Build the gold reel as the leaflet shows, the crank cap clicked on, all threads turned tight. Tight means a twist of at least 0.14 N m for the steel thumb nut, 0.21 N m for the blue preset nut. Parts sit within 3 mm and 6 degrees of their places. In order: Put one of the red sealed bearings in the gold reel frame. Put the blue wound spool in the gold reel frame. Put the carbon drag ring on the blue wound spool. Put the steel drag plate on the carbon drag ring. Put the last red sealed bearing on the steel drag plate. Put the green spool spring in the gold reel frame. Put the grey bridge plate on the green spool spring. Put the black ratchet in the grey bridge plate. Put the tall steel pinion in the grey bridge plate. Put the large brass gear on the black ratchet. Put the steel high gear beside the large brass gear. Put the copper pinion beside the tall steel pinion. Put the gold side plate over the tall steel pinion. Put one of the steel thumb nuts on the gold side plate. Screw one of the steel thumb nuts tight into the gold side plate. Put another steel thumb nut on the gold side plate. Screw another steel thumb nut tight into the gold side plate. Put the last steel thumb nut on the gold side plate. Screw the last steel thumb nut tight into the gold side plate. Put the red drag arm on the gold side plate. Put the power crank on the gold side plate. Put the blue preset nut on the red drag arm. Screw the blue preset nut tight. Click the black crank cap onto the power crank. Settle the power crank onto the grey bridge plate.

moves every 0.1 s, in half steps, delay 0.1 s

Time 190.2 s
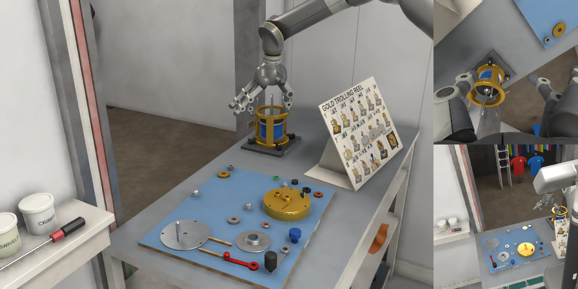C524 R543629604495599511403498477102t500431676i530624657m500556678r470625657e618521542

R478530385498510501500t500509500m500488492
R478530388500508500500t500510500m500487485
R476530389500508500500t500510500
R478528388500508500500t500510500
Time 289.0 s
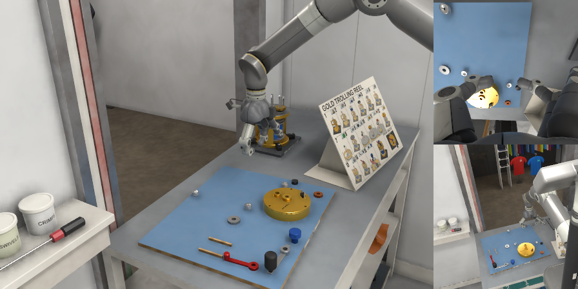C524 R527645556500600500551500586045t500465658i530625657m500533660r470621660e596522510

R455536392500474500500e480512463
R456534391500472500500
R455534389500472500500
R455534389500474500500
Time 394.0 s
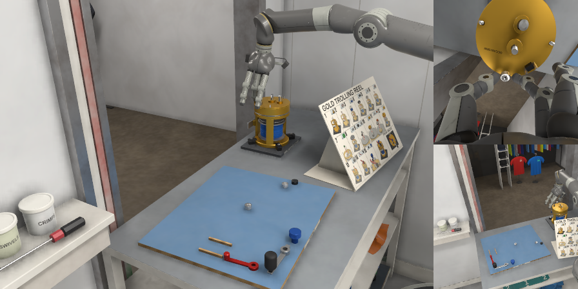C524 R538627651489599510463505407025t500475675i530602673m500524678r470600674e621556579

Ri500514491m500499500r500514491
Rt500504500i500523484m500495500r500524483
hold
Rt500501500m500495500
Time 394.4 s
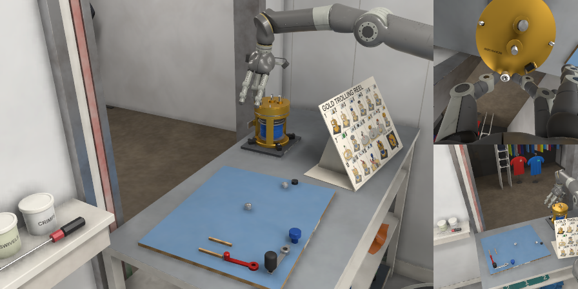C524 R538627651489599510462505408021t500477676i530619662m500521678r470618662e621555579

Rt500498500m500495500
Rt500502500i500501499m500496499r500501500
Rt500506498i500498502m500493497r500495504
Rt500510497i500493505m500489495r500493506
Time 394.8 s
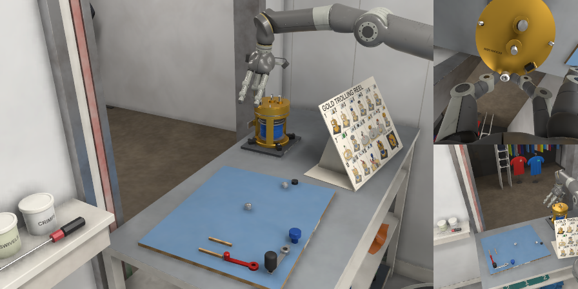C524 R538627650489599510462505408019t500476676i530623659m500519678r470625657e621555579

Ri500491507r500492506
R500500500498516501500i500491507m500489496r500492506
R500500500496540505500i500496503r500492506
R500500500492564507500i500498501r500492505
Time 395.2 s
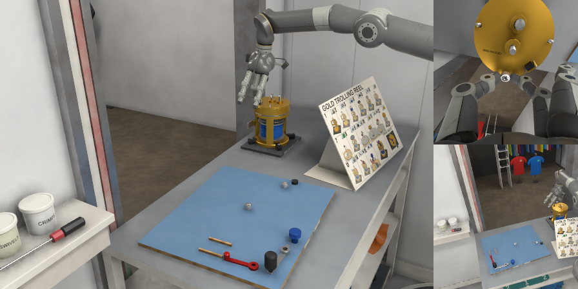C524 R538628651489599510454504411017t500478675i530610669m500518677r470615665e621556579

R500500500489584509500r500492505
R498500501489594509500r500492505
R500500500491598505500i500502498m500488496r500492505
R499502498493580504500r500492505
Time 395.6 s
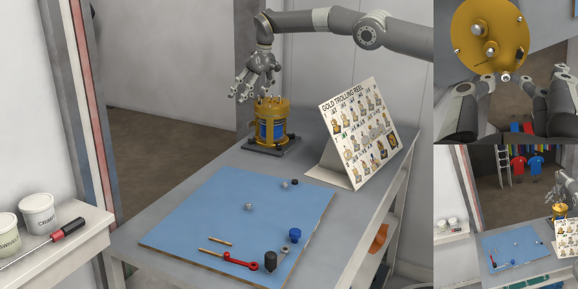C524 R539627651490599510410495458016t500479675i530604673m500519678r470605671e620557579

R497502499497540502500r500492504
R499502498498512501500
hold
hold
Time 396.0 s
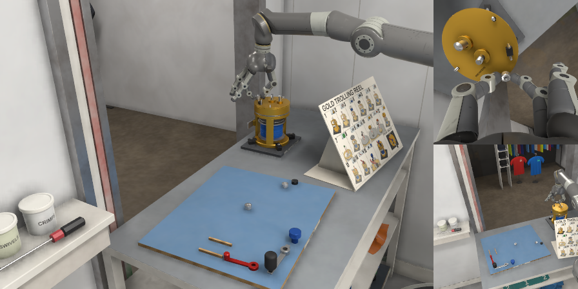C524 R539627651492599511401494485016t500479675i530602674m500519678r470596676e619563579

hold
R498502501500496500500t500503499i500504498m500493497
R498502501500492500500t500501500i500501500m500499500
R498502501501478502500t500499500m500501500
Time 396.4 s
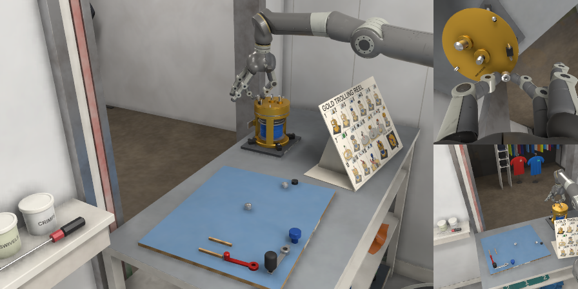C524 R539628651492599511402494483017t500479675i530603673m500519678r470596676e619563579

R498502501503462501500t500497500m500503500
R500502500504446500500t500496500m500503500
R498502501507434496500t500497500
R498502501509426495500t500497501i500506497m500503500r500505497
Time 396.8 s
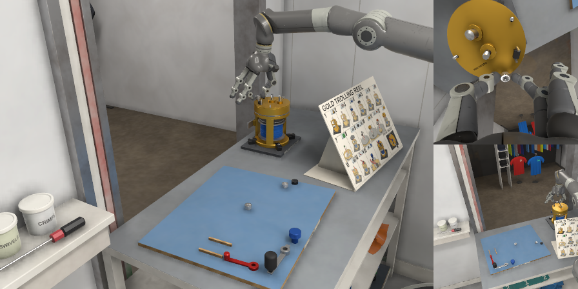C524 R539628651489599510412495452022t500476675i530601675m500522679r470596676e620557578

R498500501508426493500
R500500500508428493500
R501500502508432493500t500501500i500508495r500509496
R503500501505458497500t500501500i500505497
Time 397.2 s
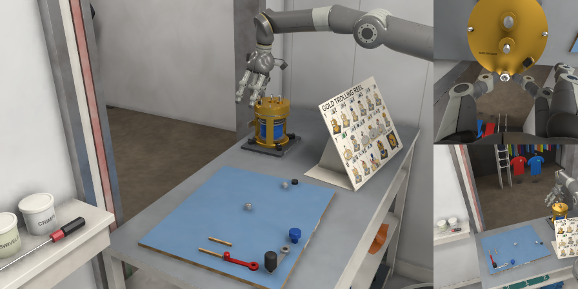C524 R538627651488599510451503413026t500474675i530606671m500524678r470601673e621556579

Ri500504497
R501502502502500499500r500501499
hold
Ri500500501
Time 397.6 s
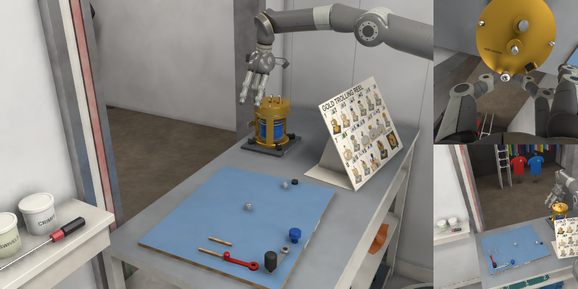C524 R538627651488599510462505408026t500475675i530611668m500524678r470608670e621555579

R500502500500500500500t500503501i500514489m500496500r500517487
Rt500504501m500495500
Rt500504500m500495500
Rt500499500m500495500
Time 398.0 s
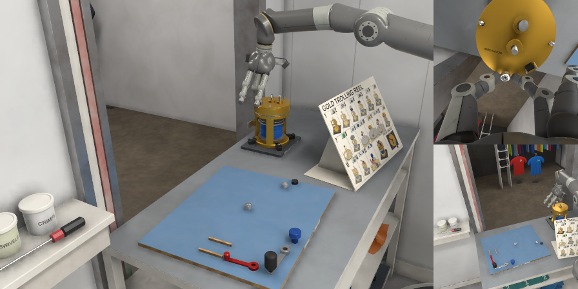C524 R538627651488599510462505408020t500477676i530622659m500521678r470622659e621555579

Rm500499500
Rt500505498m500496498r500499501
Rt500509497i500496503m500492497r500494505
Rt500511497i500492507m500489496r500493506
R500500500500504500500m500489496r500492506
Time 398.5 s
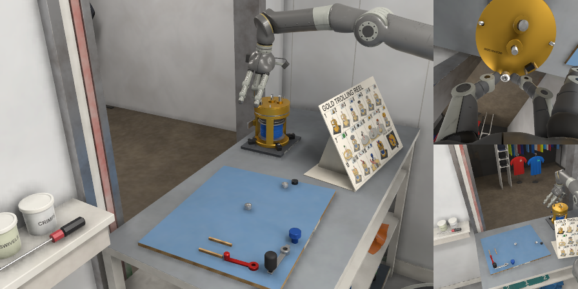C524 R538628651488599510462505408018t500478676i530623658m500519677r470622659e621555579

R500500500497522502500i500492506r500492506
R500500500494546506500t500508497i500491506r500492506
R500500500492572507500i500492505r500492505
R499500498491588508500i500492505m500488496r500492505
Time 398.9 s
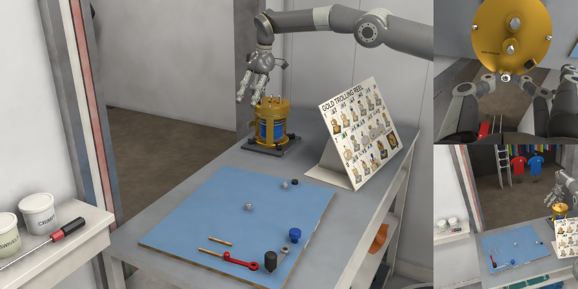C524 R539628651488599510446502416016t500479676i530612667m500519677r470613666e621555579

R497500499491596508500i500492505r500492505
R497500499490598506500i500492505r500492505
R496502498493570504500t500507498i500493504r500492504
R496502498497528502500
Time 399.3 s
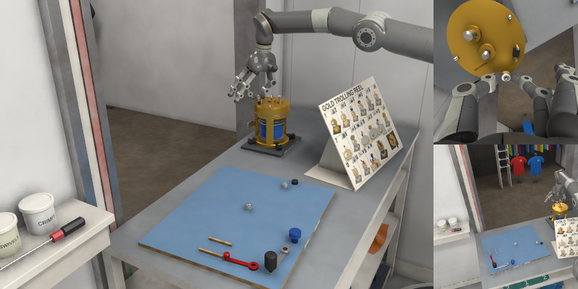C524 R539627651491599511404494471016t500480675i530603673m500519678r470603673e620561579

Rr500495502
R497502499
Rt500507498i500499500m500489496r500498501
Rt500503499m500495498r500500501
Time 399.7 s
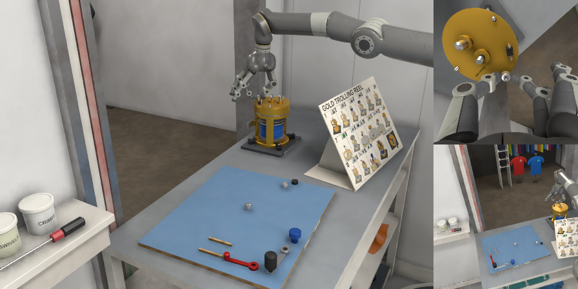C524 R539627651492599511402494484016t500479675i530599675m500519678r470596676e619564580

R497502499500496500500t500499500i500501500m500501500r500501499
R497502499501482502500t500498500m500502500r500501499
R497502499503468501500t500497500m500503500
R500502500504450500500t500497500m500503500
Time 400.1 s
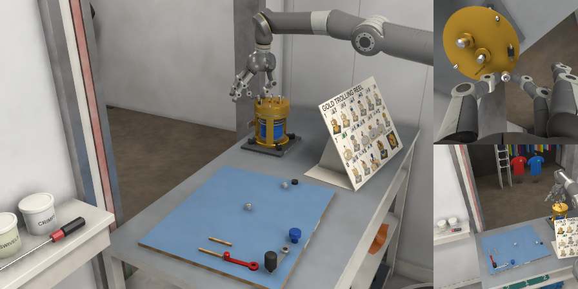C524 R539627651491599510403493475020t500477675i530600675m500521678r470596675e619562579

R499502503505434497500
R499502503509428495500t500498500
R498502501509428495500t500498500
R499500498508426493500
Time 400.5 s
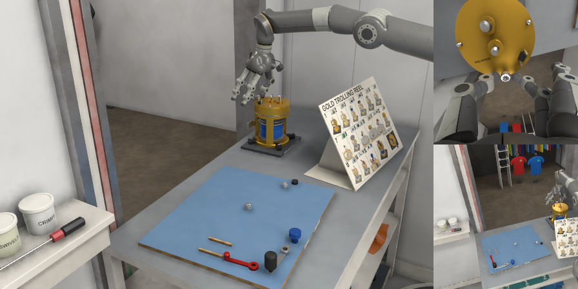C524 R538628651489599510426498433024t500476675i530600675m500523678r470597675e620556579

R501500502509428492500
R501500502506450494500
R501500502502480499500t500501500m500501500
R500502500500496500500
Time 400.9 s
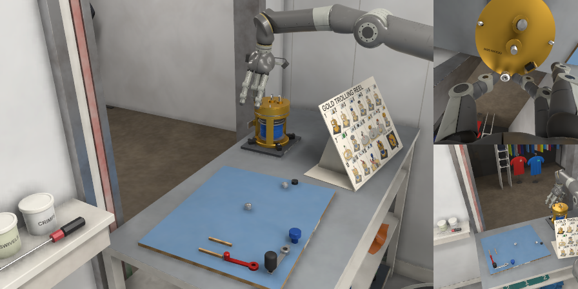C524 R538628651489599510462505408025t500474675i530600675m500523678r470597675e621556579

hold
Ri500512492m500499500r500516491
Rt500503501i500525482m500496501r500528482
hold
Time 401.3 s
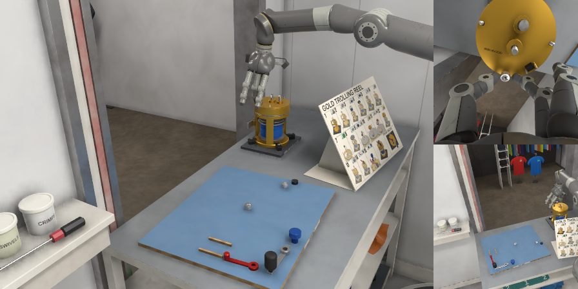C524 R538628651489599510463505407024t500475675i530606671m500523678r470606670e621556579

Rt500504500m500496500
Rt500499500m500494500
hold
Rt500504499m500496499
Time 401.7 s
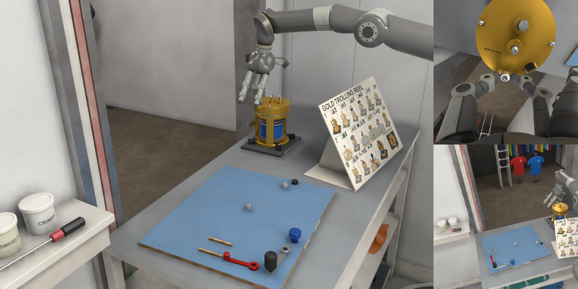C524 R538627651488599510463505407019t500476676i530624658m500519679r470624657e621556579

Rt500508498i500495504m500493497r500497503
R501502502500502500500t500511497i500493506m500489495r500492507
R501502502498518501500i500492506r500491508
R500500500496540505500i500492506m500488495r500491507
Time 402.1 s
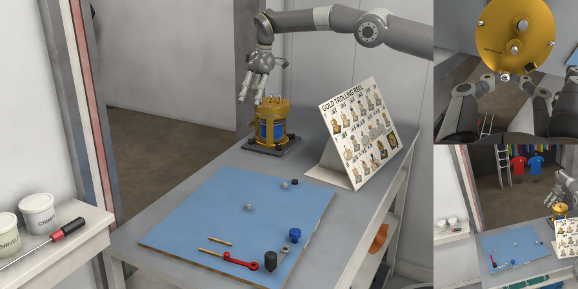C524 R538628651489599510460504408017t500478676i530619662m500518678r470620662e621556579

R500500500492564507500i500492506r500492506
R500500500491584508500i500492505r500493505
R500500500491594508500i500492505r500493504
R499502498491598505500i500492505m500487495r500496503
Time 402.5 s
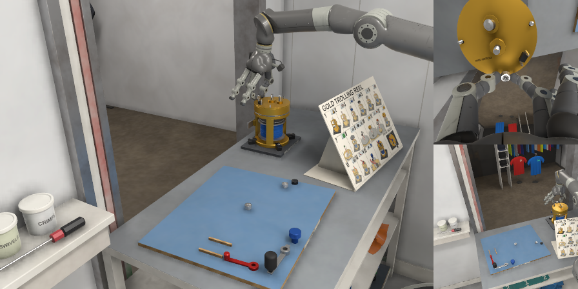C524 R538627651489599510419497441016t500479676i530609669m500519678r470610669e620556579

R497502499493580504500i500492505r500496503
R497502499495540503500i500492505m500486495r500496502
Ri500494503r500501499
Rr500502499
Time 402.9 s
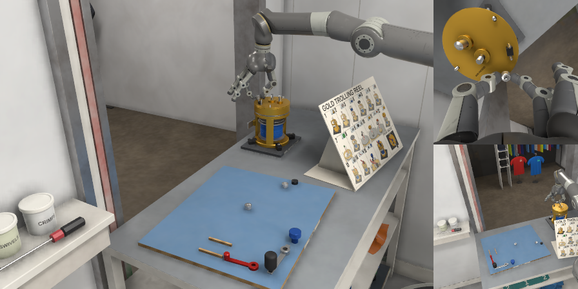C524 R539627651492599511401494484016t500480675i530600674m500519678r470604673e619563579

R497502499500500500500r500498501
Ri500497501r500497502
Rr500499500
Rr500499500
